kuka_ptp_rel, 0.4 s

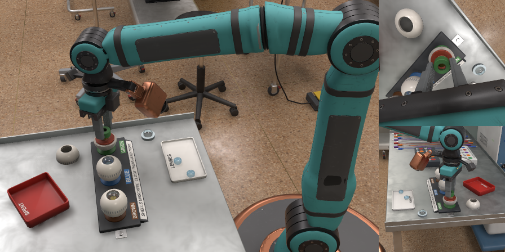R joints 42 -3 105 0 77 -166, 484 -374 936, 0 0 -100, -82 -57 -1, 31. Camera 807 457 1655, -45 -64 -63, -82 57 1

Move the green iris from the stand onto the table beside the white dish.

PTP_REL {A1 -2.72, A2 -6.41, A3 7.28, A4 -0.34, A5 -0.73, A6 0.23}
GRIP(28.3)
